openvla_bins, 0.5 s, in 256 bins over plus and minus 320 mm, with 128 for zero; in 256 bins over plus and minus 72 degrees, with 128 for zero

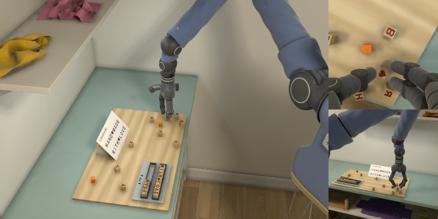R 14 16 1855, -1 80 60, -20 -59 78, 22, tips 0 -23 176, 15 21 178, -15 21 178. Base. Camera 1920, 1 -82 -57

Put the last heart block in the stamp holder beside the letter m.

128 134 133 128 131 130 19 128 130 128 128 126 128 128 125 128 128 128 128
